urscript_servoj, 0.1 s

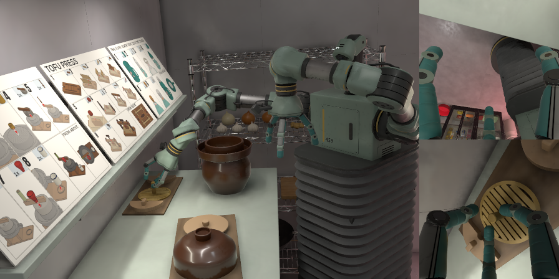R joints 106 55 -121 90 -143 77 66, 626 -487 890, 47 -41 -78, -59 51 -63, 37, tips 0 -27 147, 23 13 147, -23 13 147. L joints 123 24 -91 93 -103 125 -62, 445 84 1121, 0 0 -100, 0 -100 0, 142, tips 0 82 147, 71 -41 147, -71 -41 147. Torso joints 282. Base. Camera 1284 931 1524, -53 -79 -30, -81 57 -8
servoj([1.8503, 0.9576, -2.1099, 1.5697, -2.5041, 1.3502, 1.1517]) # right
rq_move(188) # right
set_thumb([0.000, -0.027, 0.147]) # right
set_index([0.023, 0.013, 0.147]) # right
set_middle([-0.023, 0.013, 0.147]) # right
servoj([2.1471, 0.4102, -1.5888, 1.6236, -1.7900, 2.1738, -1.0735]) # left
rq_move(0) # left
set_thumb([0.000, 0.082, 0.147]) # left
set_index([0.071, -0.041, 0.147]) # left
set_middle([-0.071, -0.041, 0.147]) # left
set_torso([0.282])
set_base([0.000, 0.000, 0.0000])

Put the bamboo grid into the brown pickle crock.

servoj([1.8448, 0.9570, -2.1082, 1.5634, -2.5044, 1.3438, 1.1524]) # right
set_thumb([0.000, -0.027, 0.146]) # right
set_index([0.023, 0.014, 0.147]) # right
set_base([0.000, 0.000, 0.0005])
